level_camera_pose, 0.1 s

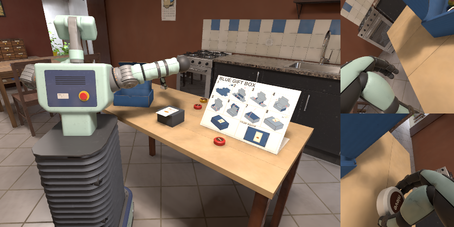R -44 452 1511, 13 99 9, -36 -4 93, 50, tips 13 8 105, 18 70 105, 3 70 105. L -567 423 1475, -6 99 9, -60 4 -80, 75, tips 13 4 104, 18 -83 105, 3 -83 105. Base. Camera 545, 0 41 91, 100 -1 0
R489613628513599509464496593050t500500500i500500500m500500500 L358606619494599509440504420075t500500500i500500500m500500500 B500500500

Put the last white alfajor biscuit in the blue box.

R485611615510599508454497589035t501517498i500488499m500494499 Lt500501500
